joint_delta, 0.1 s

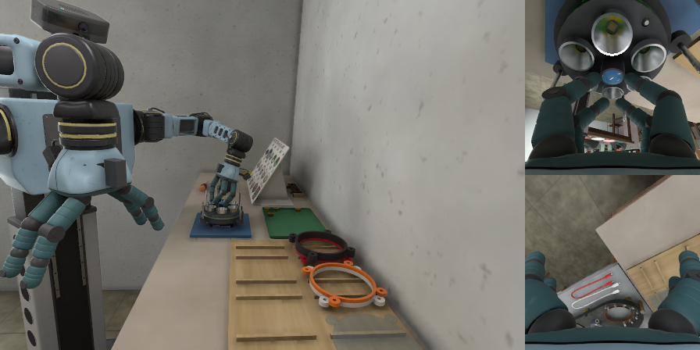R joints 122 35 -120 74 -63 87 117, 556 -234 233, 0 0 -100, -7 100 0, 112, tips 19 -85 119, 19 84 120, -19 84 120, -19 -84 120. L joints 89 101 -96 127 -72 84 0, 300 328 101, -15 -34 -93, 91 -41 0, 28, tips 18 22 131, 19 -22 131, -19 -12 128, -19 12 128. Torso joints 703. Base. Camera 909 -428 422, -49 84 -23, 86 51 5

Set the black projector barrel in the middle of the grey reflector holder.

Rt500500500i500501499m500501499r500499499 L500500500500499499500507t500504500i500496500m500495500r500505500 B500500500
